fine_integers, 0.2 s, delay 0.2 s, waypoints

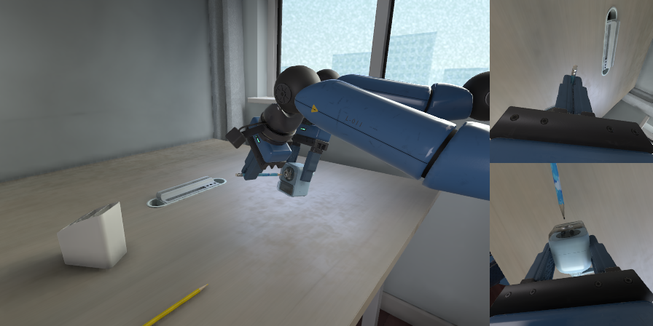R 572 53 127, 10 32 -94, 98 -21 3, 56. L 594 197 159, 60 -11 -80, 75 -27 60, 5. Camera 195 600 355, 69 -66 -29, -70 -72 -1
57173,5264,12703,-22659,-18484,-4152,5611,59412,19701,15912,21087,15269,6043,547

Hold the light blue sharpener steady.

57169,5241,12741,-22660,-18478,-4154,4658,58753,16238,15287,21093,15267,6050,0
